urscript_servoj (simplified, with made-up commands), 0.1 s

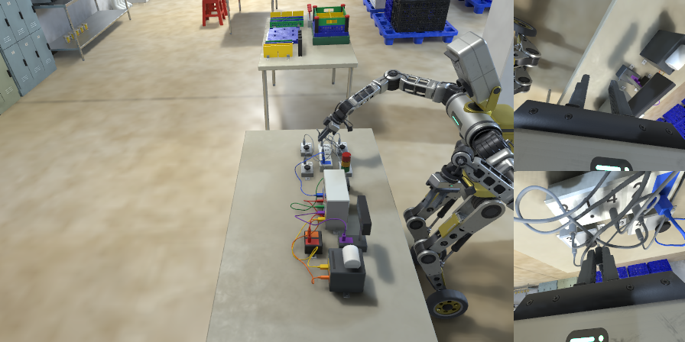R joints 95 37 -109 75 71 -50 50, 655 -235 124, 57 -1 -82, 1 100 0, 12. L joints 135 105 -107 133 89 -103 -41, 302 402 239, 31 5 -95, 89 33 31, 34. Torso joints 394. Base. Camera 785 1472 1208, 10 -79 -60, -99 -8 -7
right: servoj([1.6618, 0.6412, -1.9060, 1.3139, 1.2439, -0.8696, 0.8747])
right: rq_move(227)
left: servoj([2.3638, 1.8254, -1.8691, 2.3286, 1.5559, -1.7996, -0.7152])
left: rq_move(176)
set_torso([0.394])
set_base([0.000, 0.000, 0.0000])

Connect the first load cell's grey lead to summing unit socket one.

right: servoj([1.6180, 0.6259, -1.9375, 1.2968, 1.2040, -0.8147, 0.9129])
right: rq_move(255)
set_base([0.000, 0.000, 0.0001])
